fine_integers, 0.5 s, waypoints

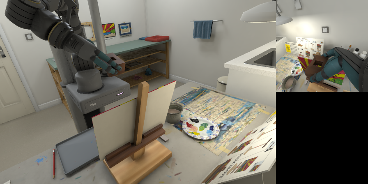R 476 -48 438, -17 74 -65, 96 -2 -27, 67, tips 13 0 105, 18 81 107, 3 77 105. Base. Camera 868 -223 551, -75 49 -45, 59 80 -10
47573,-4811,43805,-17602,-15341,-5070,6659,1284,-17,10544,1763,8109,10668,330,7695,10524,0,0,0

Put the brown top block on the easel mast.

54596,-1270,43900,-17605,-15241,-4964,5181,1277,943,10644,1727,7762,10768,344,7091,10534,0,17,1
